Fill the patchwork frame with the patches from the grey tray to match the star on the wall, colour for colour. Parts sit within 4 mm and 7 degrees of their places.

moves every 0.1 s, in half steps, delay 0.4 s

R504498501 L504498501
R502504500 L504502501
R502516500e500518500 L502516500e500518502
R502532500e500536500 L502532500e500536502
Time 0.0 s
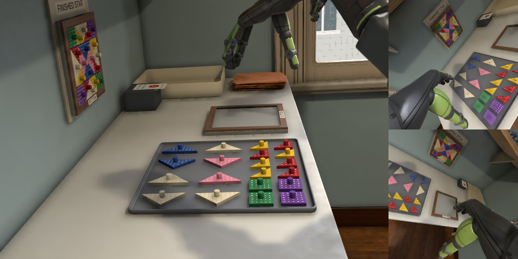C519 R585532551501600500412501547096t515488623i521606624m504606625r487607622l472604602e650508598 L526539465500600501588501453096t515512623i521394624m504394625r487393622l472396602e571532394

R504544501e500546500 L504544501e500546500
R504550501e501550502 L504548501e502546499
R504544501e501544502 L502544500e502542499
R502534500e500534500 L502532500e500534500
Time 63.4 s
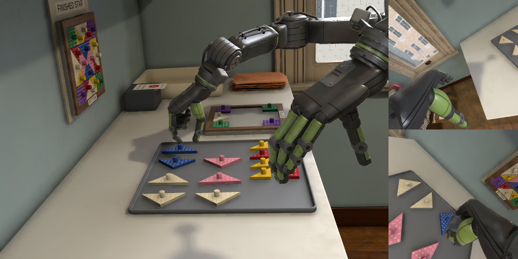C519 R483594510501600500400501493013t515527624i515567626m506544574r490540566l479539560e557543566 L535558392499600500599500512096t515512623i521394624m504394625r487393622l472396602e612552359

R477514416500484502500e496514396
R485520443500488502500e503516420
R492524467500494502500
R495520486500498502500
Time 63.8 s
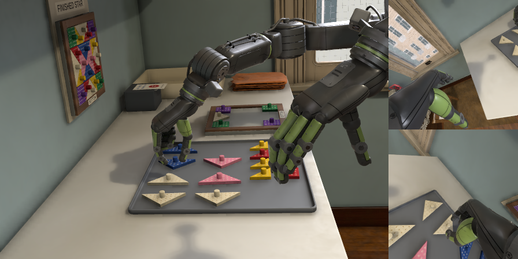C519 R476596483501600501403501476013t515527624i515567626m506544574r490540566l479539560e552544541 L535558392499600500599500512096t515512623i521394624m504394625r487393622l472396602e612552359

R499508498
hold
hold
hold
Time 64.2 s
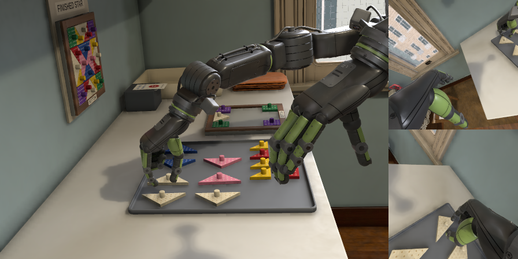C519 R472601472501600501405501469013t515527624i515567626m506544574r490540566l479539560e553547529 L535558392499600500599501512096t515512623i521394624m504394625r487393622l472396602e612552359

hold
R501498504
R502498507
hold
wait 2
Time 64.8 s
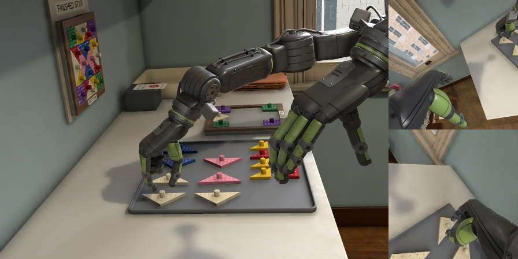C519 R472602471500600501405501469013t515527624i515567626m506544574r490540566l479539560e553547528 L535558392499600500599500512096t515512623i521394624m504394625r487393622l472396602e612552359

R498504500
R495512497
R497516497498500500500
R500512500
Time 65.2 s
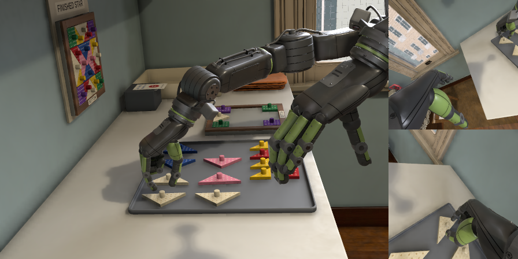C519 R472602472500600501405501469013t515527624i515567626m506544574r490540566l479539560e553547529 L535558392499600500599500512096t515512623i521394624m504394625r487393622l472396602e612552359

R501506502
hold
hold
hold
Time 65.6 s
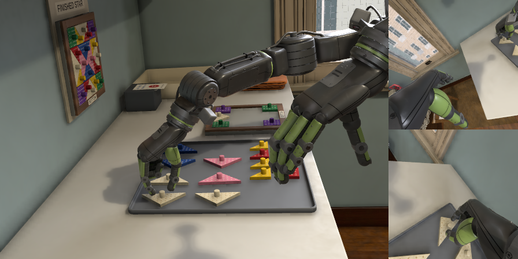C519 R471605471501600500405501469013t515527624i515567626m506544574r490540566l479539560e554549526 L535558392499600500599500512096t515512623i521394624m504394625r487393622l472396602e612552359

Rt500504500i500495500
hold
Ri500494500
Rt500503501i501494500
Ri501494500
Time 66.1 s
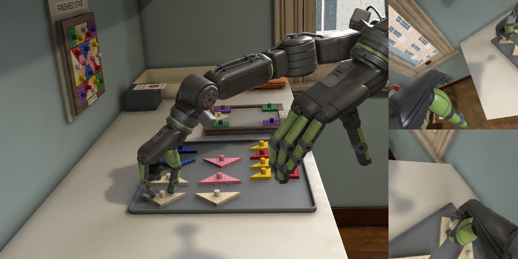C519 R471606471501600500405501469012t515528624i515566626m506544574r490540566l479539560e554550525 L535558392499600500599501512096t515512623i521394624m504394625r487393622l472396602e612552359

Rt500504500i501494500
Rt500506500i501494500
Rt500504499i500496499
Rt501508498i501492497m500500498r500500498l500500498
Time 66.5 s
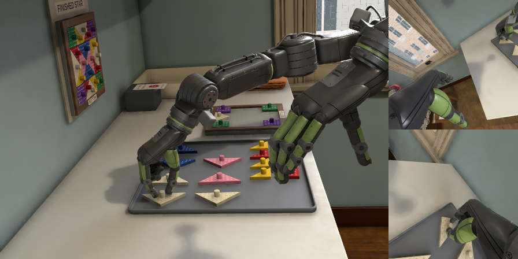C519 R471606471501600500405501469005t515532625i516559626m506544574r490540566l479539560e554550525 L535558392499600500599500512096t515512623i521394624m504394625r487393622l472396602e612552359

Rt501508497m500500497r500500497
R503494503t501510497i502490497m500500497r500500497l500500497
R503482503m500500497r500500497
R503470505m500500497r500500497l501500498
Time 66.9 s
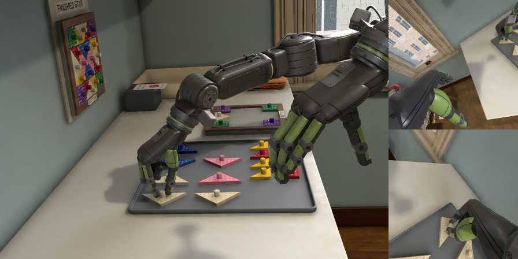C519 R471606471501600500405501469002t515533625i516557626m506544574r490540566l479539559e554550525 L535558392499600500599501512096t515512623i521394624m504394625r487393622l472396602e612552359

R508460510m500500497r500500497l501501498
R514454528
R520452552m500500497r500501498l500501498
R531460577e499476605
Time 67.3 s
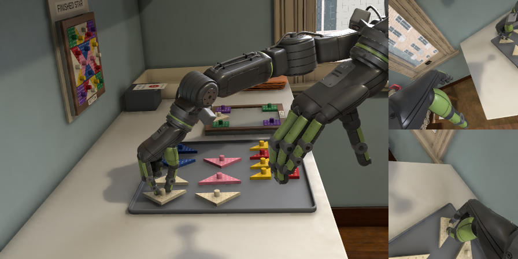C519 R471603471501600500405501469001t515534625i517556626m506544569r490540562l479539556e553548527 L535558392499600500599500512096t515512623i521394624m504394625r487393622l472396602e612552359

R542476599e511482626
R549488613r500501499l500500499
R550492615
R550492615500502498500
